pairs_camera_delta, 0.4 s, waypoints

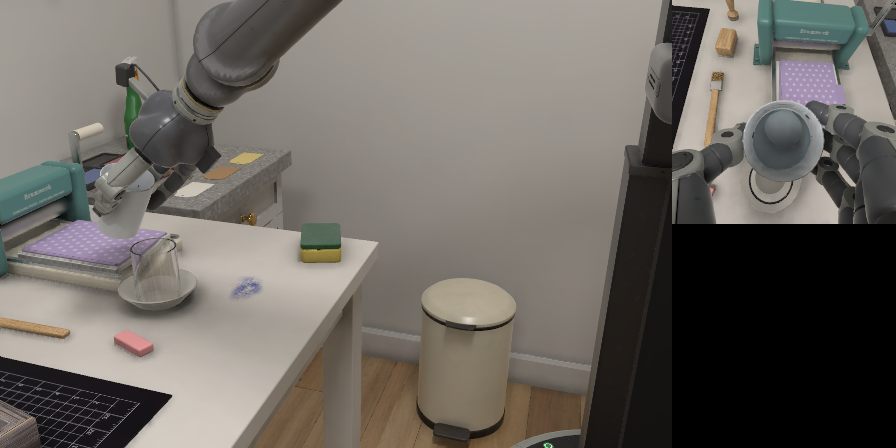R -284 -46 907, -62 55 55, 38 -40 83, 61, tips 0 -44 176, 30 29 178, 0 40 178, -30 28 178. Camera 448, 0 -93 -37

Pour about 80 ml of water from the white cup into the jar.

position x=+0 y=+0 z=+0 rotation rx=+0.0 ry=+0.0 rz=+0.1 grip=-14 thumb thumb_x=+0 thumb_y=+14 thumb_z=-2 index index_x=+0 index_y=-8 index_z=-2 middle middle_x=+0 middle_y=-8 middle_z=-1 ring ring_x=+0 ring_y=-8 ring_z=-2
